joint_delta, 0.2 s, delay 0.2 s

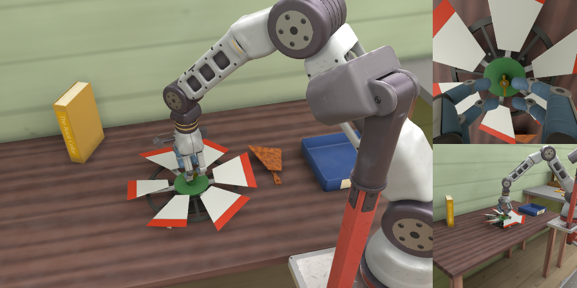R joints -44 35 101 0 44 35, 702 398 110, 1 1 -100, 99 16 1, 30, tips 18 -28 131, 18 18 131, -18 19 131, -18 -18 131. Torso joints 372. Base. Camera -147 470 884, 77 -13 -63, -20 -98 -4

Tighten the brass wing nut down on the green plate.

R500511504500484501487t500510500i500497500m500497500r500503500 B500500500
